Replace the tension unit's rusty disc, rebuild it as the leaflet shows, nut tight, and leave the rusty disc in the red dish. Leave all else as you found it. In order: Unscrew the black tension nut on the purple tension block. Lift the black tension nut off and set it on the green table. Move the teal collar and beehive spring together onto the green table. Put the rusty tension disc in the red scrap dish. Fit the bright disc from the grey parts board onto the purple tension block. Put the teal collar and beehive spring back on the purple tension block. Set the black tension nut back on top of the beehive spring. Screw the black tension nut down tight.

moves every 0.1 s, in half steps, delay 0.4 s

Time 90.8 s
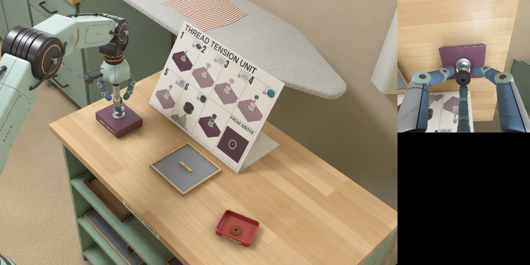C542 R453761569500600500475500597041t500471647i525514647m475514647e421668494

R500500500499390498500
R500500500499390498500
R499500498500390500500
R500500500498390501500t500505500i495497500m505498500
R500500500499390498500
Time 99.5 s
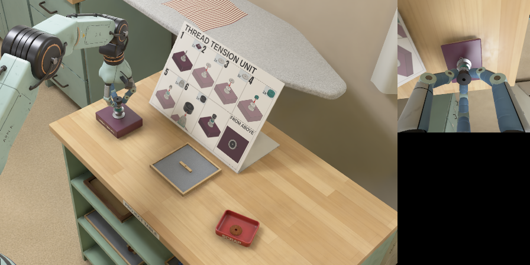C542 R453761569500600500400500495021t500481646i517509646m485509646e421668494

R498498499500610500500
R498500501502610499500
R498500501502612499500
R498498501501612502500
R498500501501608502500
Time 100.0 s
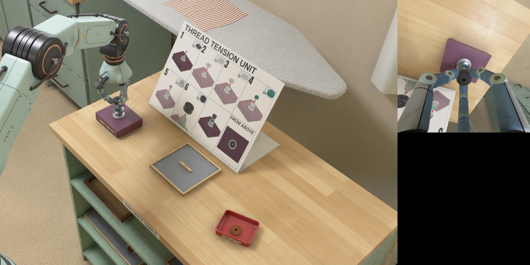C542 R453761569500600500445500583021t500481646i517509646m484509647e421668494

R498500501502610499500
R499500502502610499500
R499500502502608501500
R499500502502612501500
R499500502502610499500
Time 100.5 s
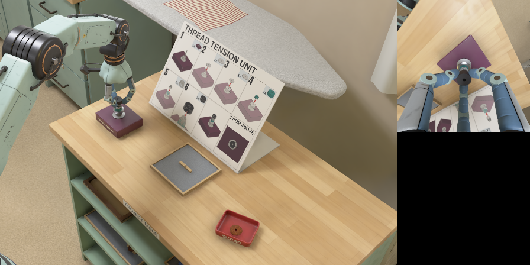C542 R453761569500600499553501585021t500482646i517510646m484509647e421668494

R499500502500610500500
R501500502501608502500
R501500502502608499500
R501500502502612499500
R501500502502612499500i488491493m515493492
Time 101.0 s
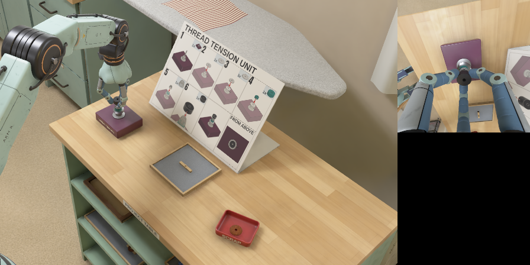C542 R453761569500600500600500496021t500482646i517510646m484509647e421667494

R501500502500610500500
R501500502500610500500
R502500501502604499500
R502500499502566499500
hold
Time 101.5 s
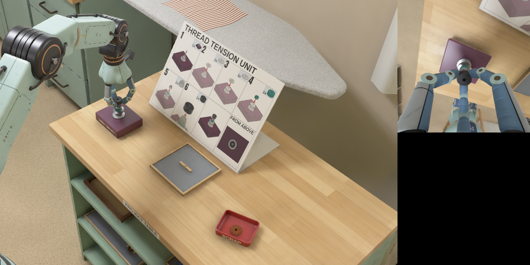C542 R453761569500600500548500412021t500482646i517510646m484509647e421668494

hold
R502500499500500500500i486493493
hold
Rt500507497i489494495m510494495
R502498499500498500500t500502499i497498499m504498499
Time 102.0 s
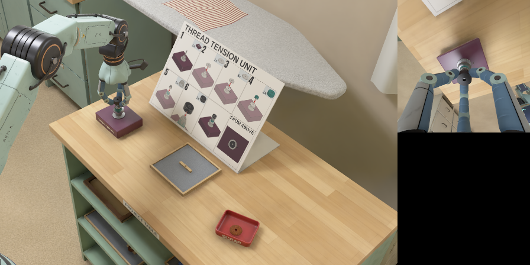C542 R453761569500600500479500402021t500482646i518509646m485510646e421667494

R502498499500488500500t500499500i501500500m499501500
R502498499500450500500t500497500i503501500m498502500
R500500500498410499500t500495500i505502500m496503500
R500500500498392499500t500491500i508504500m492505499
R500500500500390500500t500493500i505503500m492505499
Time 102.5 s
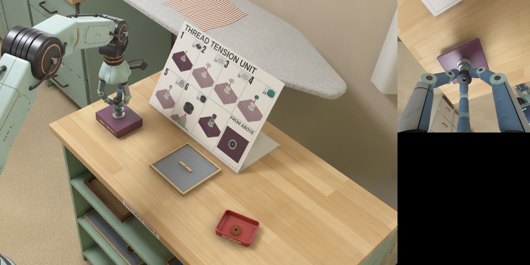C542 R453761569500600500479500402022t500481646i517510646m484510647e421667494

R500500500500390500500m495502500
R500500500500388500500
R500500500498388501500i500501500
R500500500498390499500
R500500500499390498500
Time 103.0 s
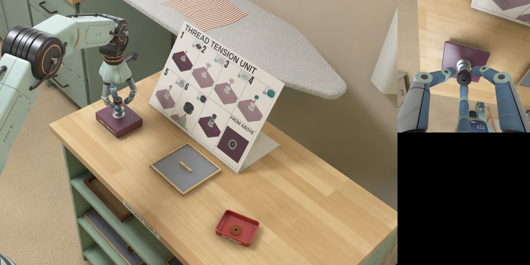C542 R453761569500600500553500415038t500473647i524513647m477514646e421668494

R500500500500388500500
R500500500498392501500
R500500500498390501500
R500500500500390500500
R500500500500388500500
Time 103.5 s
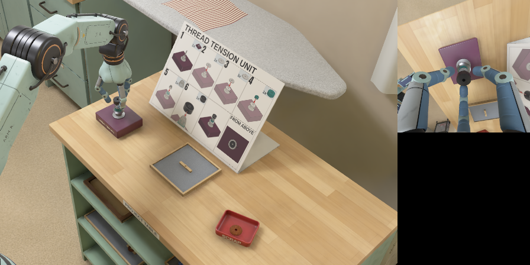C542 R453761569500600500600500505041t500472646i525514647m475514647e421668494

R500500500500390500500
R500500500498390499500
R500500500498392499500
R498500501500390500500
R500500500500388500500
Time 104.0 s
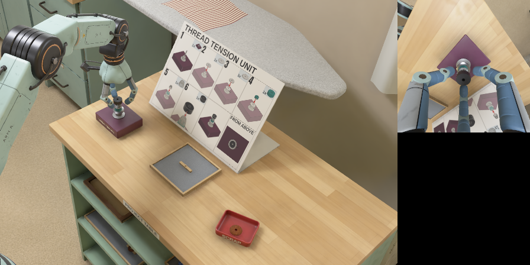C542 R453761569500600500547500588041t500472646i525514647m475514647e421667494

R500500500499390498500
R500500500498390499500
R500500500498388501500
R500500500500392500500
R500500500500390500500
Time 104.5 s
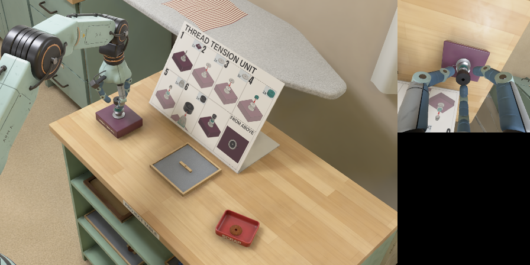C542 R453761569500600500447500585041t500472646i525514647m475514647e421667494

R500500500499392498500
R500500500499390498500t500505500i496497500m505497500
R500500500500390500500
R500500500498398501500i496497500m505497500
R500500500499440498500t500505500i495498500m505497500
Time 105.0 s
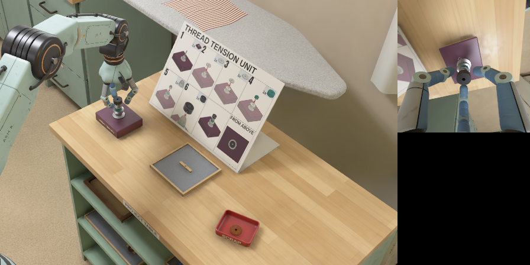C542 R453761569500600500400500497041t500472646i525514647m475514647e421668494

Rt500505500i495498500m505497500
R500500500500500500500i495498500m505497500
R500500500500512500500t500505500i495497500m505497500
R500500500500550500500t500501499i497498498m503498498
R500502500501588502500t500505498i492495496m509495496
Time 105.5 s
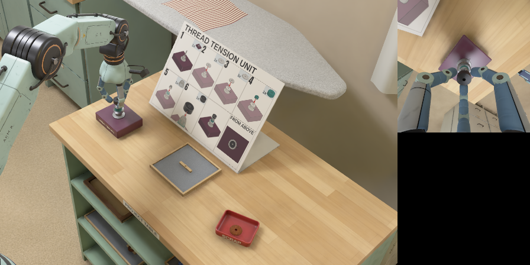C542 R453761569500600500440500420030t500477646i520511647m480511647e421668494

R500502500501608502500t500509495i487493493m513492492
R500500500500610500500t500511495i485493493m514491492
R500500500500608500500i486493493
R500500500502610499500
R500500500502610499500
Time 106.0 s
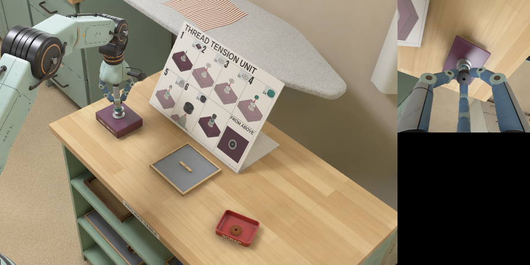C542 R453761569500600500416500446023t500480647i518510647m483510647e421668494

R499500498501612502500
R500500500501610502500
R500500500500610500500
R498500499502612499500
R498500501502610501500
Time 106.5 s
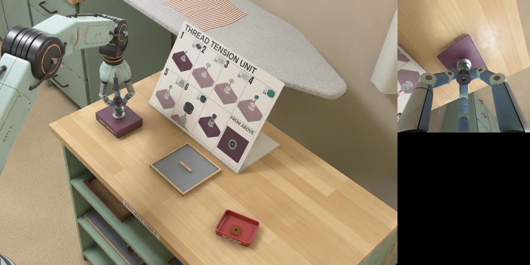C542 R453761569501600500406500535021t500481646i517509646m484509647e421668494

R498500501501610502500
R498500501501610502500
R498500501502610499500
R498500501502612499500
R498500501501608502500
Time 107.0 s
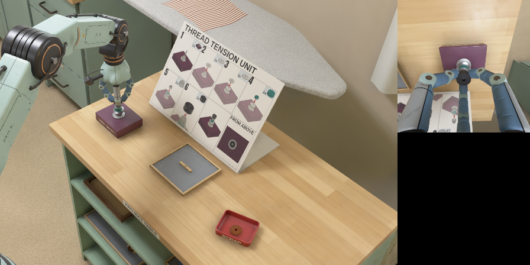C542 R453761569500600500494500600021t500481646i516510646m483509647e421668494

R498500501501608502500
R498500501502608499500
R499500502502608499500
R499500502502612499500
R499500502501612502500i488492494m515493493
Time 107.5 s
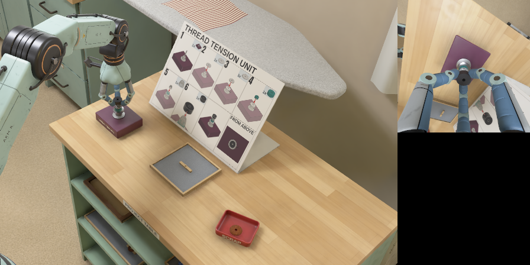C542 R453761569500600500583500555021t500482646i516510646m483509647e421668494

R499500502502610501500
R501500502502610499500
R501500502500610500500
R501500502500612500500
R501500502502610499500
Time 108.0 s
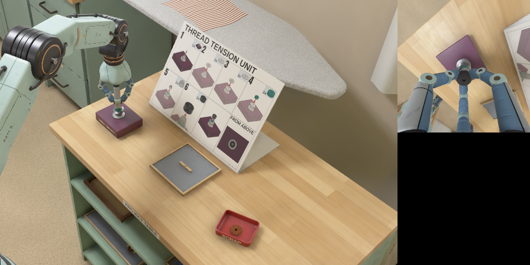C542 R453761569500600500590500456021t500482646i516510646m483509647e421668494

R500500500502602499500
R500500500500564500500i487491493m514491492
R500500500500522500500
R500500500500504500500
hold
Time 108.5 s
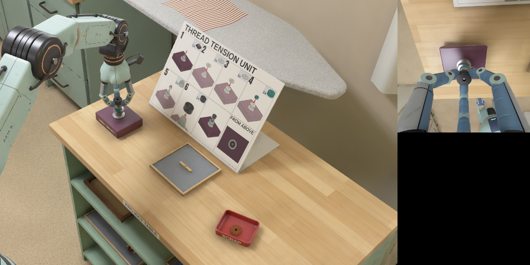C542 R453761569500600500518500402021t500482646i517510646m484510647e421668494

hold
R502500499500498500500t500507497i490494495m510494495
R502498499500488500500t500502499i496498498m504498498
R501498502500450500500t500499500i501501500m499501500
R501500502500412500500t500497500i503501500m498502500
